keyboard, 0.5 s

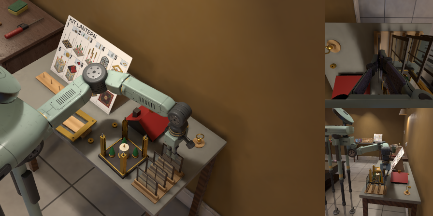R 158 1385 963, 0 100 0, -66 0 -75, 2. Base. Camera 1504, 6 75 65, 100 -8 0

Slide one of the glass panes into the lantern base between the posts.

> r16 x2
